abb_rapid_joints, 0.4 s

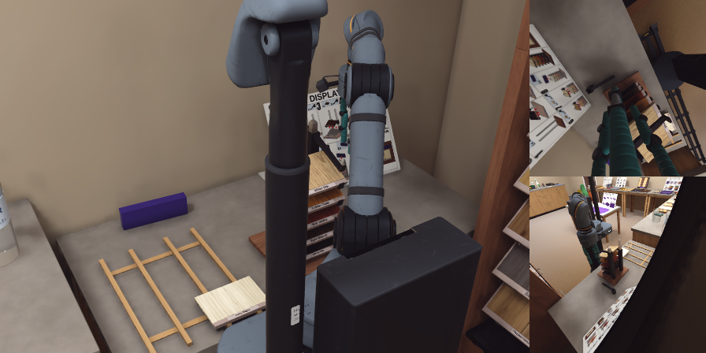R joints 60 -25 32 58 -34 106 9, 488 -383 287, 4 -2 -100, -98 -20 -3, 50. Torso joints 704. Base. Camera -567 495 1037, 73 -43 -53, -51 -86 0
MoveAbsJ [60.0,-24.8,32.0,57.9,-33.6,106.2,9.4], vmax, fine, tool0;
g_MoveTo 50.4;
Set_torso [704.1];
Set_base [0.0,0.0,0.0];

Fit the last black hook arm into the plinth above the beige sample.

MoveAbsJ [58.9,-22.2,37.5,59.7,-27.6,98.8,36.5], vmax, fine, tool0;
Set_base [0.0,-0.1,0.0];
